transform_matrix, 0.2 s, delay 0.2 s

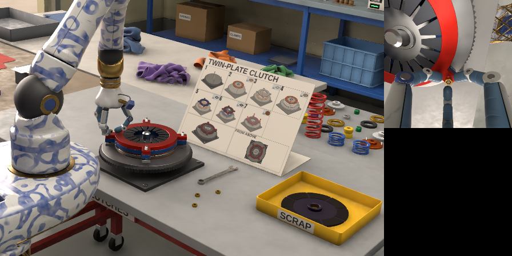R 414 147 104, 0 0 -100, -84 54 0, 25, tips 0 -20 133, 17 10 132, -18 10 133. Base. Camera -734 -1134 822, 71 60 -37, 66 -75 6
matrix: -0.537 -0.843 -0.001 0.414 -0.843 0.537 -0.005 0.147 0.004 -0.002 -1.000 0.104; gripper: 0.025; thumb: 0.000 -0.020 0.133; index: 0.017 0.010 0.132; middle: -0.018 0.010 0.133
base: 0.000 0.000 0.000

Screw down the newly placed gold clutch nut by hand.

matrix: 0.392 -0.920 -0.003 0.413 -0.920 -0.392 -0.004 0.147 0.002 0.004 -1.000 0.104; gripper: 0.010; thumb: 0.000 -0.012 0.133; index: 0.011 0.006 0.132; middle: -0.010 0.006 0.133
